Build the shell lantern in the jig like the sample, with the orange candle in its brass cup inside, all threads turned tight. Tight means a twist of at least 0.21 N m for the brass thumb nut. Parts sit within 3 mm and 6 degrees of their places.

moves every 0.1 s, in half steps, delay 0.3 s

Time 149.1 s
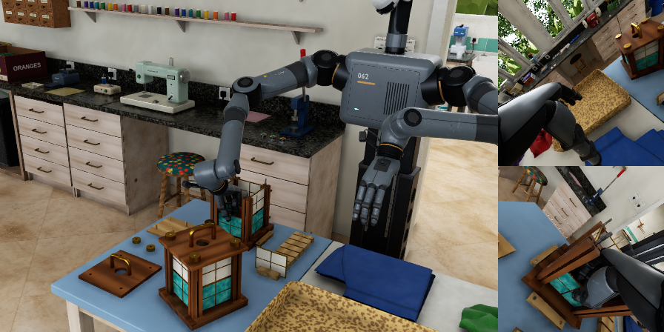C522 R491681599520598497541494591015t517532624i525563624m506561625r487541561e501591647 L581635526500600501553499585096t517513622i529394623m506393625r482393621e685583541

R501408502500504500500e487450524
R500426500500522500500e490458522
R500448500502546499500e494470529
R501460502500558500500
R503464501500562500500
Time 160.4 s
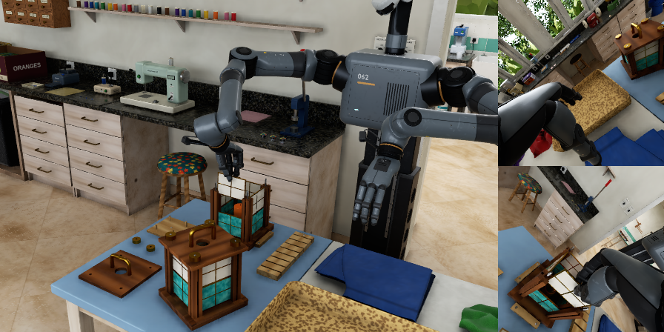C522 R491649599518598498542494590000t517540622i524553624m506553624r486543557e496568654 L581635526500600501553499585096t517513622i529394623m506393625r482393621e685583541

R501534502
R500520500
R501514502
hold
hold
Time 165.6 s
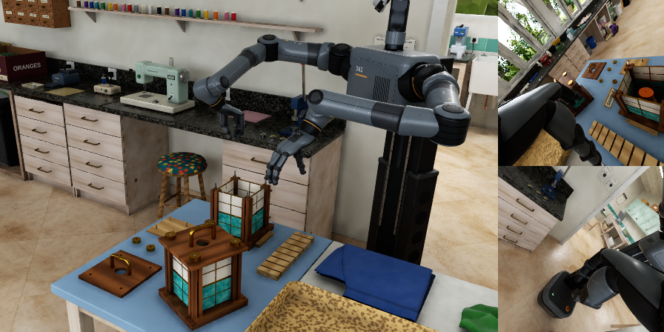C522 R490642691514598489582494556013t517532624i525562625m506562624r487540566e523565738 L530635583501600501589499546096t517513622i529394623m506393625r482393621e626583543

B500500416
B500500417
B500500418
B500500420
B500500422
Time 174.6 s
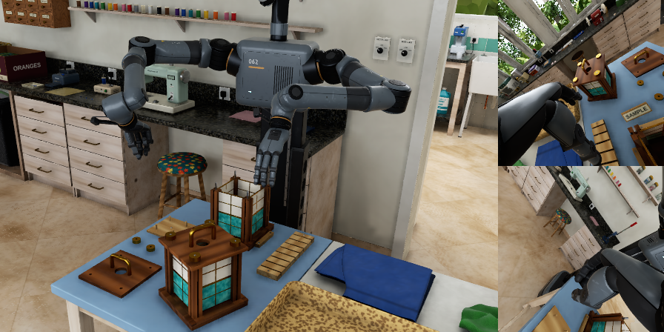C522 R413642629518598502521494598013t517532624i525562625m506562624r487540566e406565685 L517635578500600501533499594096t517513622i529394623m506393625r482393621e614582614

R500502500
R500510500e500510500 L500510500e500510500
R500524500e500524500 L500526500e500526500
R500538500e500538500 L500538500e500538500
R500548500e500544500 L500548500e500544500
R500552500e499548498 L500554500e500546500
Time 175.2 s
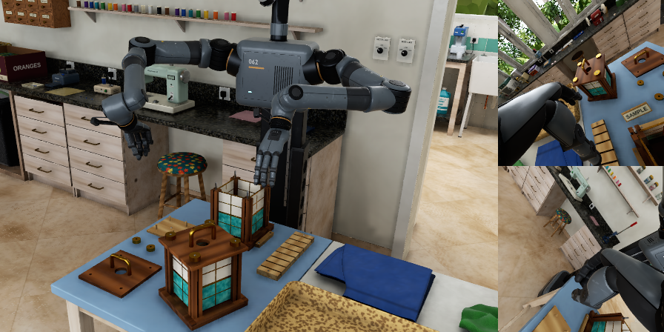C522 R413643629518598502521494598013t517532624i525562625m506562624r487540566e406566685 L517636578500600501533499594096t517513622i529394623m506393625r482393621e614583614

R500546500e500544500 L500546500e500544500
R500542500e500542500 L500540500e500542500
R500538500e500540500 L500538500e500540500
R500536500e500538500 L502538499e500538500
R500538500e500540500 L502540499e500540500
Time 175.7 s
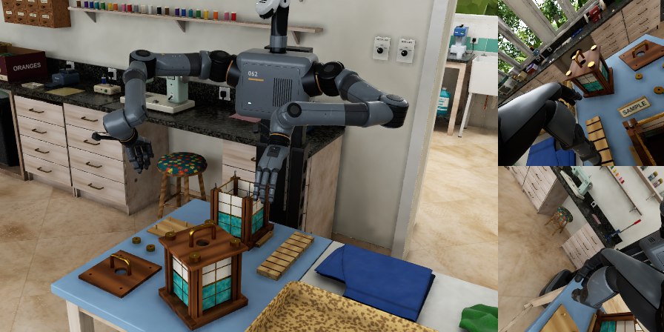C522 R413656629518598502521494598013t517532624i525562625m506562624r487540566e406578685 L517649577500600501533499594096t517513622i529394623m506393625r482393621e614595614

R500542500e500542500 L500542500e500544500
R501540502e499542503 L500538500e500542500
R500530500e499536503 L500528500e500538500
R500514500e499522503 L501514502e500522500
hold
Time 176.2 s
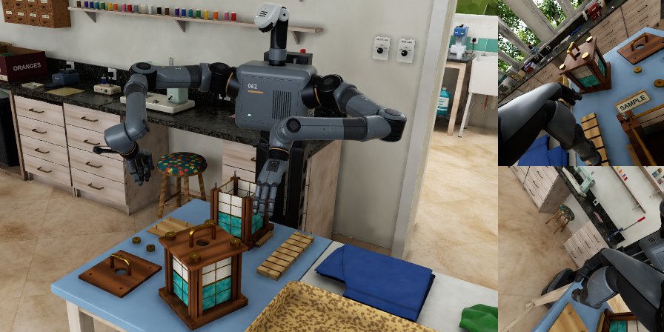C522 R413667629518598502521494598013t517532624i525562625m506562624r487540566e406590684 L517660577500600501533499594096t517513622i529394623m506393625r482393621e614607614

hold
R501502502
hold
hold
R500500500500508500500t500494500i501506500m500506500 L507498501500496500500
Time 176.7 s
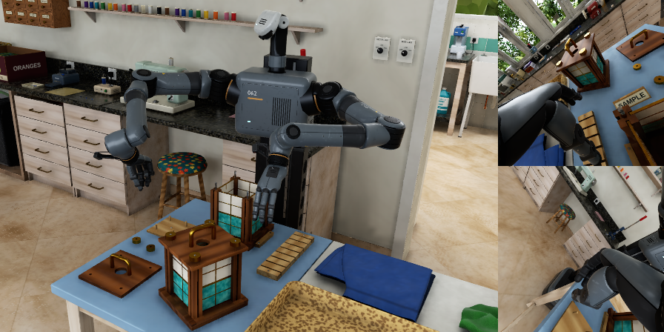C522 R413671629518598502521494598013t517532624i525562625m506562624r487540566e406595685 L517664577500600501533499594096t517513622i529394623m506393625r482393621e615612615

R501500502501520502500t500490500i501510500m500510500 L521490502500492500500
R501500502501538502500 L543476502500484500500
R501500502501554502500 L566464505500474500500
R502498499499562503500 L580456507500470500500
R502498495499566503500e492486526 L587452507500466500500
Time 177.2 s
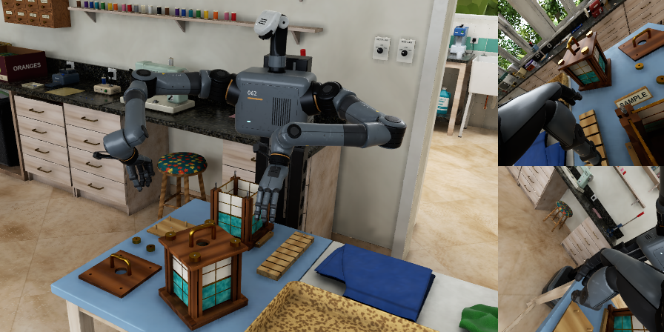C522 R413671629517598501528494596023t517528624i525566625m506566624r487540566e405595686 L519663578500600501530499595096t517513622i529394623m506393625r482393621e616611615

R502496486501566502500 L589450508500466500500
R502494475502564504500 L591452507502466499500
R501492464501564502500 L590452505502464499500
R502488451501566502500 L588452506500464500500
R502486437503566501500 L588452506500466500500
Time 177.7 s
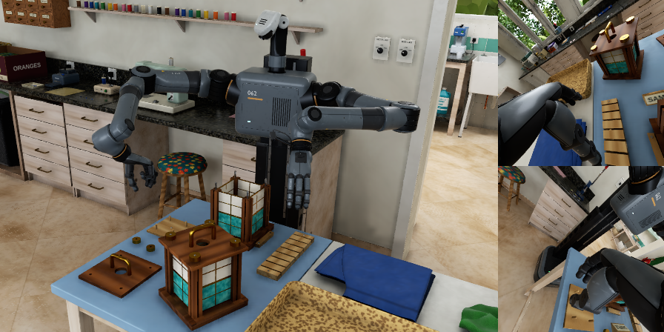C522 R414671627512599493576495564033t517522624i526572625m506572624r487540566e403593692 L541651579499600501502499600096t517513622i529394623m506393625r482393621e629599625

R502484422503564501500e507492481 L588450506502466499500
R502482409501564502500 L579458504502470499500
R503478400501566502500 L563472502500476500500
R503478395503566501500 L538488502500484500500
R503478395501564502500 L516504501
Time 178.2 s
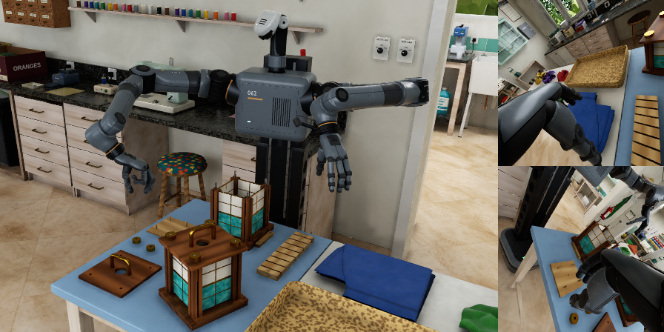C522 R414667612505599491600496507033t517522624i526572625m506572624r487540566e404592692 L565638580499600501468499595096t517513622i529394623m506393625r482393621e639582642

R503480395501564502500e520488458 L504510500
R502478394501566502500e525484449
R505478395501566502500e531482447
R504480397500566500500e537480441
R503486404500566500500
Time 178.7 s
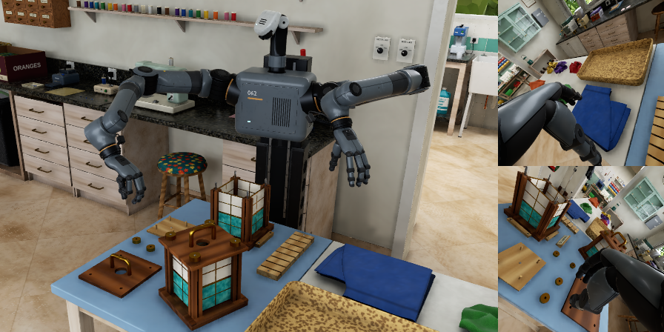C522 R414662584498600493585498447033t517522624i526572625m506572624r487540566e408591681 L575635581498600501457498590096t517513622i529394623m506393625r482393621e641575650

R501496416502564499500
R501510429500564500500
R502522442501566502500
R502534455501566502500e560480449
R500544467500566500500
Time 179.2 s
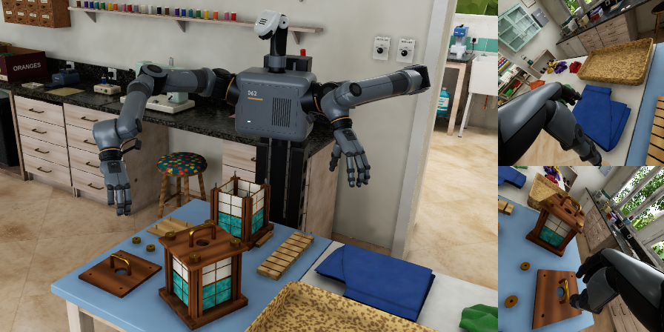C522 R414658557497600499536500407033t517522624i526572625m506572624r487540566e418587665 L575635581498600501457499590096t517513622i529394623m506393625r482393621e641576650

R499554478500564500500e553506458
R500566489500564500500e538528467
R498568496498562501500e524544476
R497566499498558501500e520556482
R499552498500546500500e520556486
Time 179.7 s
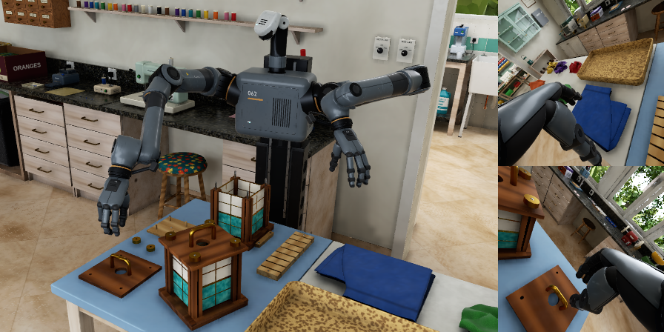C522 R415669546499600502474502403033t517522624i526572625m506572624r487540566e433585652 L575635581498600501457498590096t517513622i529394623m506393625r482393621e641576650

R502532499500528500500e513536490
R501516502500514500500
hold
hold
hold
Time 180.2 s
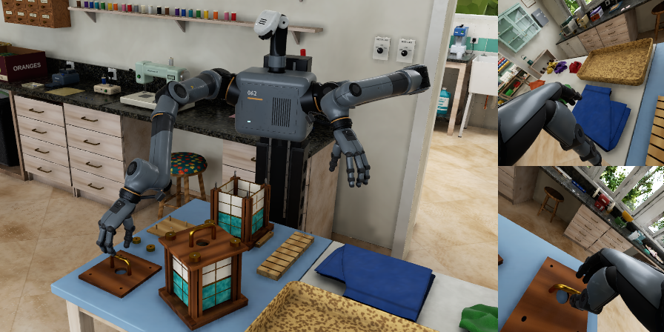C522 R415684546500600502434502425033t517522624i526572625m506572624r487540566e438598647 L575636581498600501457498590096t517513622i529394623m506393625r482393621e641576650

hold
R500502500
R501512502e495514502 Le500500500
R501526502497500499500e492526506
R498536501
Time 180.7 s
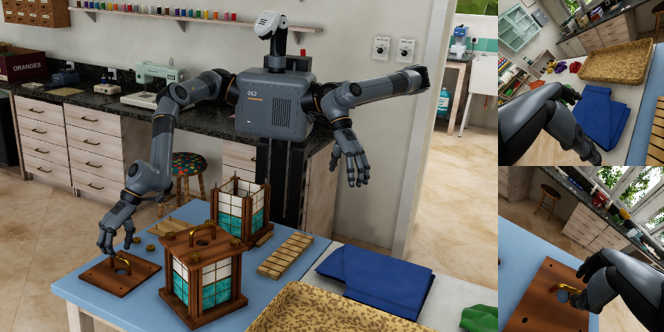C522 R415684546500600502432502427033t517522624i526572625m506572624r487540566e439598647 L575635581498600501457498590096t517513622i529394623m506393625r482393621e641576650

R500540500t500504500i500497500m500497500
R503532501t500506500i500495500m500495500
R502520499t500506500
R500508500t500505500i500495500m500495500
Rt500504500i500495500m500495500
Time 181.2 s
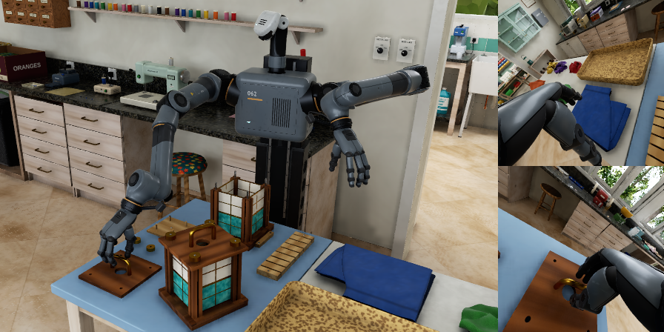C522 R415693546501600501432502427030t517524624i526570625m506570624r487540566e439605647 L575635581498600501457498590096t517513622i529394623m506393625r482393621e641576650

R498500501t500504500i500495500m500495500
Rt500505500i499495500m500495500
Rt500505500i499495500m500495500
Rt500505500i499495500m500495500
Rt500505500i499494500m500495500
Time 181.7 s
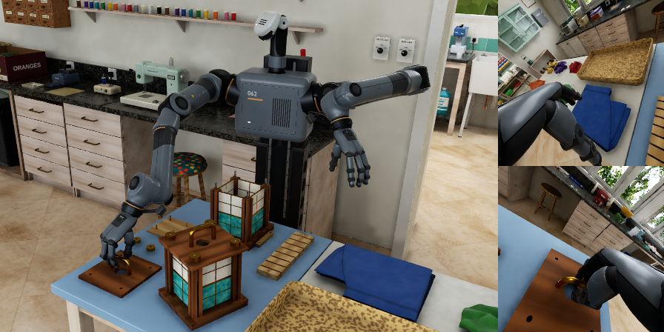C522 R415694546501600501432501427015t517531624i525563625m506563625r487540566e440608647 L575635581498600501457498590096t517513622i529394623m506393625r482393621e641576650

Rt500505500i499494500m500495500
Rt500505500i499494500m500495500
Ri500497500m500497500
Rt501510497i500495498m500497498r500500499
Rt503524489i499488494m500491494r500500497
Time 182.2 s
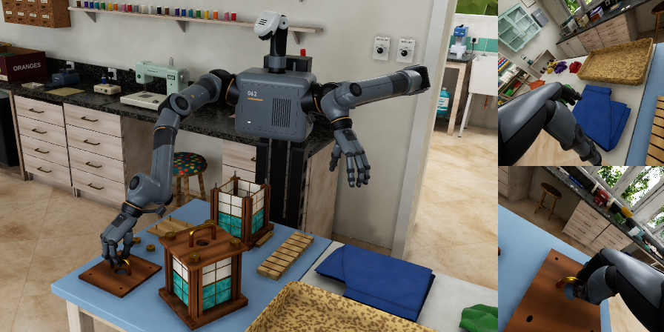C522 R415694546501600501432501427000t517538624i524555625m506555625r487540566e440608647 L575635581498600501457498590096t517513622i529394623m506393625r482393621e641576650

Rt505536479i499481490m500485490
Rt506535479i498480490m500485491r500500497
Rt506532481i498479489m500485491r500500497
Ri498478489r500500497
R501494502r500500497
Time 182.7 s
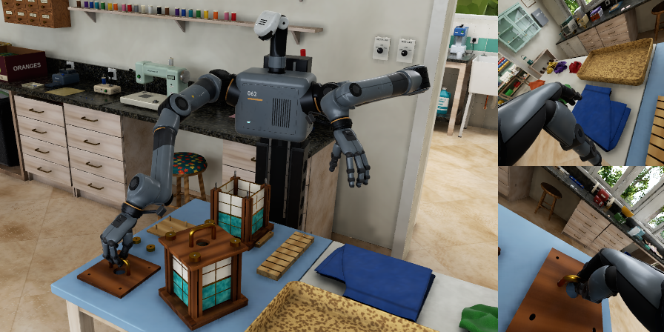C522 R415695546501600501432502427000t516545622i524553624m506550622r487540564e440608647 L575635581498600501457498590096t517513622i529394623m506393625r482393621e641576650

R502494499r500500497
Rt507531482
Rr500501498
Rr500501498
hold
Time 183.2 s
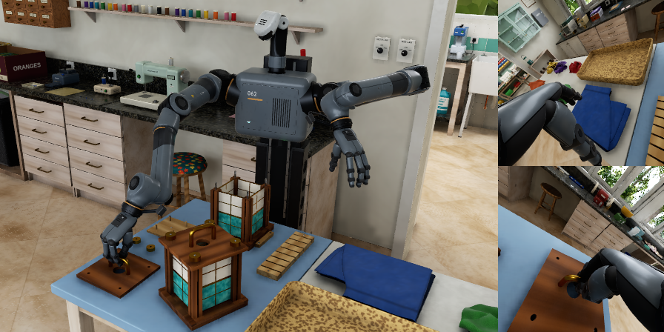C522 R415694546501600501432501427000t516545622i524552624m506549622r487540559e440608647 L575635581498600501457498590096t517513622i529394623m506393625r482393621e641576650

R499488503r500501499
R499472503
R500456500500490500500r500502499
R500442500500476500500
R501436502500464500500
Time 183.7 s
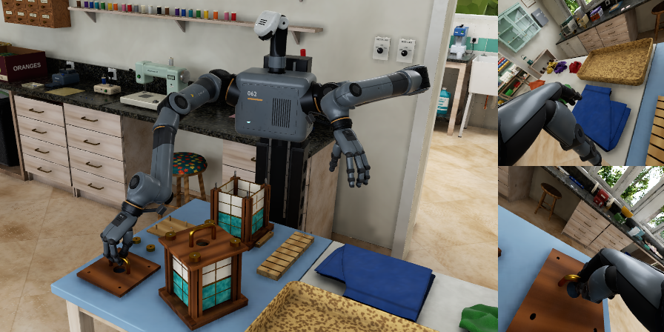C522 R415693546501600501432501427000t516545622i524553624m506549622r487542557e439607647 L575635581498600501457498590096t517513622i529394623m506393625r482393621e641576650

R501436502500456500500e468452521
R500436500500454500500
R500436500500454500500
R501438502502454499500
R500436500500454500500
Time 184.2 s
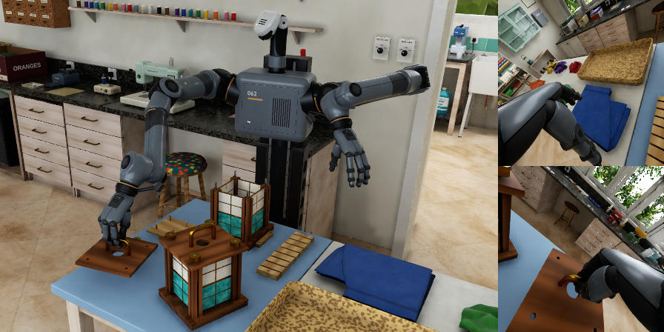C522 R415677546500600501457501410000t516545622i524553624m506549622r486543556e431595651 L575635581498600501457498590096t517513622i529394623m506393625r482393621e641576650

R501438502501454502500
R504442505501452502500m500486491
R508444507501452502500i498477488
R511446510501452502500
R516450515503454501500
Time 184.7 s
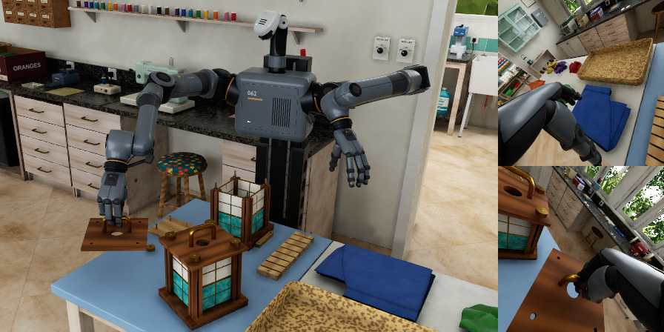C522 R415661546499600501499501400000t516545622i524553624m506549622r486543556e426591656 L575635581498600501457498590096t517513622i529394623m506393625r482393621e641576650

R521454517502454499500t506532480i498478489m500487492
R527460521500452500500e507492492
R531464525501452502500e505488498
R538468531501454502500e497486503
R546476538503454501500t506532481
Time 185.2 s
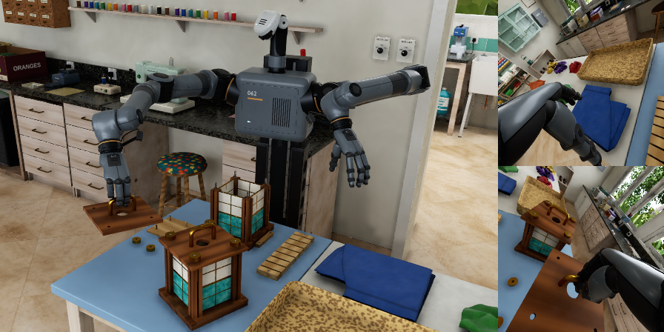C522 R419647549499600501543502410000t516545622i524552624m506549622r486543556e425592656 L575635581498600501457498590096t517513622i529394623m506393625r482393621e641576650

R554484546503454501500
R563490551500454500500
R567496555500454500500
R570498558503454501500
R573498559503454501500e487494515
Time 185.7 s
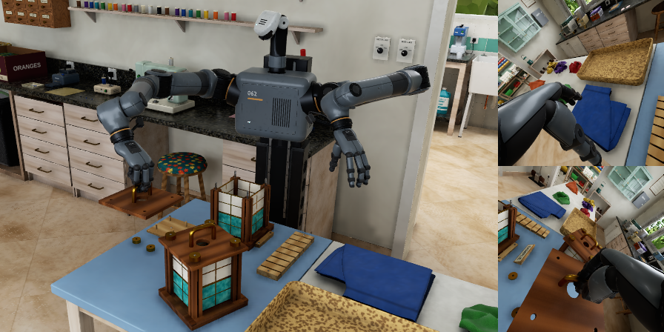C522 R432641559498600500578502438000t516545621i524552624m506549622r486543556e423589659 L575635581498600501457498590096t517513622i529394623m506393625r482393621e641576650

R573498559502454499500e491492509
R573500559502454499500e494498505
R573500559503454501500e497498503
R573500559503452501500e501498502
R572500557500452500500e503498497
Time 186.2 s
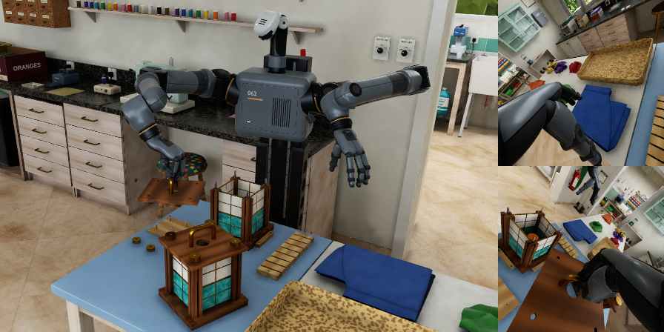C522 R451640575497600499597502477000t516545621i524552624m506549622r486543556e418587665 L575635581498600501457498590096t517513622i529394623m506393625r482393621e641576650

R572500557500454500500e506496493
R572498557503454501500
R573498559503454501500
R573498559503454501500
R570500558502454499500
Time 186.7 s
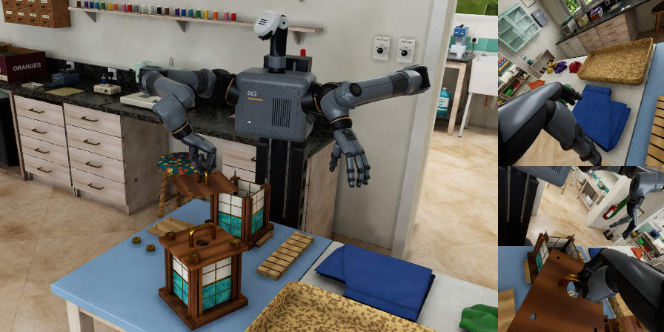C522 R471640590497600498597503522000t516545621i524552624m506549622r486543556e418587665 L575636581498600501457498590096t517513622i529394623m506393625r482393621e641576650

R572498557500454500500e520498480
R566500553500458500500e524494476
R559502548503462501500e525496478
R543506536502472499500
R521510517500486500500
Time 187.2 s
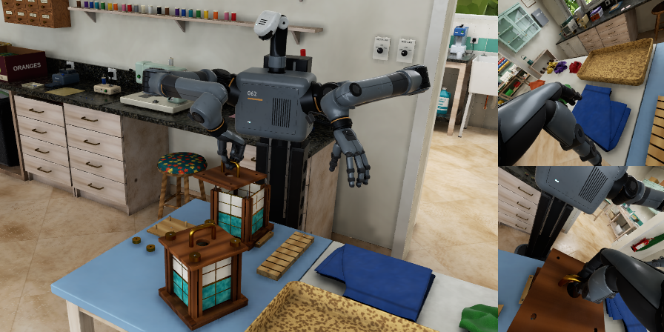C522 R491640606497600497578504562000t516545621i524552624m506549622r486543556e422587660 L575635581498600501457498590096t517513622i529394623m506393625r482393621e641576650

R504510505
hold
hold
hold
hold
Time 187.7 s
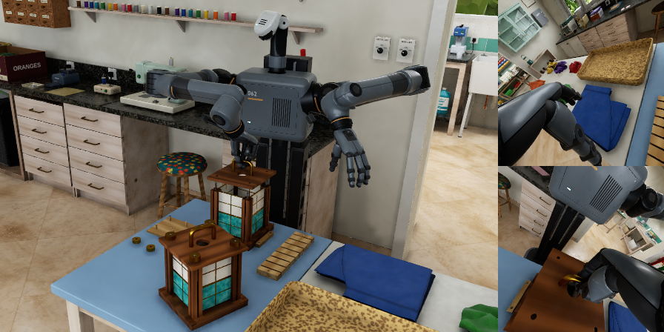C522 R499642612497600497566504575000t516545621i524552624m506549622r486543556e426588656 L575635581498600501457498590096t517513622i529394623m506393625r482393621e641576650

hold
hold
hold
R501498502
R501500502
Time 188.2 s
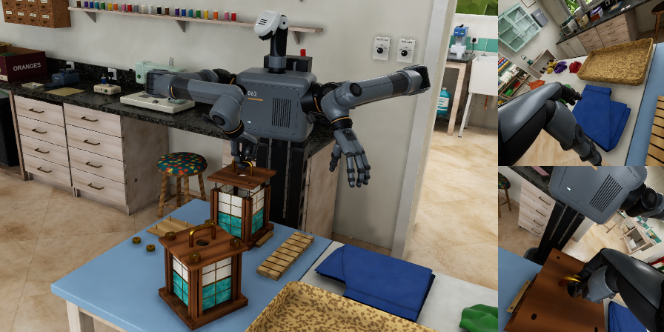C522 R499642612497600497567504575000t516545621i524552624m506549622r486543556e426588656 L575635581498600501457498590096t517513622i529394623m506393625r482393621e641576650

hold
R500500500
hold
hold
hold
